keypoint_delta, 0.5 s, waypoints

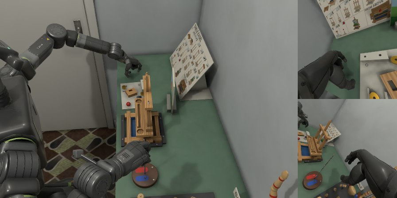R -36 710 438, 28 91 32, 59 -42 68, 46, tips 15 16 124, 24 77 125, 6 77 125, -10 40 66, -21 39 59. L -98 963 1193, 0 100 -2, -79 -1 -61, 43, tips 16 -6 122, 15 -85 119, 6 -43 75, -10 -41 66, -21 -39 59. Base. Camera 1021, 0 71 71, 100 0 0

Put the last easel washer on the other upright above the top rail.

R500501500503497503498501496t500500500i500500500m500500500r500500500l500500500 L517511475529500497471500507t500488484i501511488m500500500l500500499 B500500500
